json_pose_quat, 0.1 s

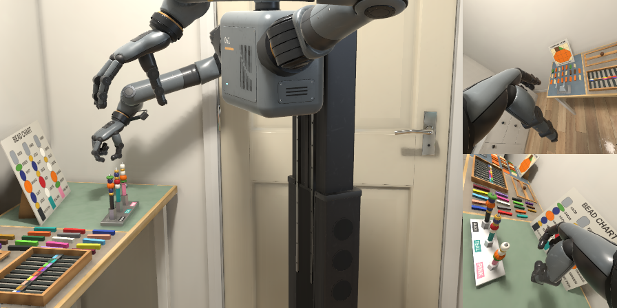R 365 -570 149, 6 4 -100, 96 26 7, 14, tips 17 25 107, 26 67 109, 6 44 75, -13 40 67. L 464 274 471, 6 -1 -100, -100 0 -6, 96, tips 17 13 122, 29 -106 123, 6 -107 125, -18 -107 121. Base. Camera 723 1416 639, -36 -90 -23, -93 38 -2
{"right": {"position": [0.365, -0.570, 0.149], "rotation": [0.011, 0.608, 0.793, 0.033], "gripper": 0.014, "thumb": [0.017, 0.025, 0.107], "index": [0.026, 0.067, 0.109], "middle": [0.006, 0.044, 0.075], "ring": [-0.013, 0.040, 0.067]}, "left": {"position": [0.464, 0.274, 0.471], "rotation": [0.017, -0.706, 0.707, -0.026], "gripper": 0.096, "thumb": [0.017, 0.013, 0.122], "index": [0.029, -0.106, 0.123], "middle": [0.006, -0.107, 0.125], "ring": [-0.018, -0.107, 0.121]}, "base": [0.000, 0.000, 0.000]}

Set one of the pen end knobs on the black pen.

{"right": {"position": [0.356, -0.609, 0.133], "rotation": [0.017, 0.669, 0.743, 0.030], "thumb": [0.017, 0.024, 0.107], "index": [0.026, 0.067, 0.108], "ring": [-0.013, 0.041, 0.066]}}
